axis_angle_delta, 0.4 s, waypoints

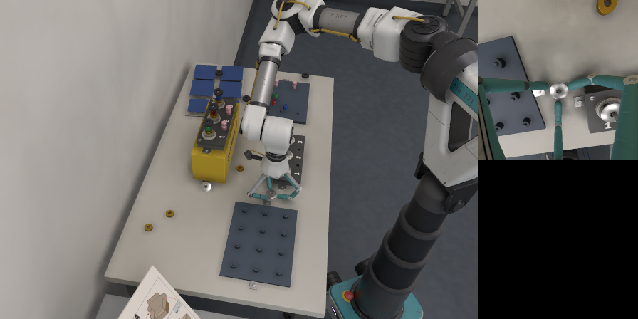R 346 -270 -20, 0 0 -100, -95 -30 0, 39, tips 0 -26 167, 22 13 167, -23 13 167. Base. Camera 743 461 1063, -25 -63 -74, -94 35 2

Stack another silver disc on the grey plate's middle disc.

position: 0.0 -0.1 -0.1; gripper: 3.1; thumb: 0.0 0.4 0.0; index: -0.4 -0.2 0.0; middle: 0.4 -0.2 0.0
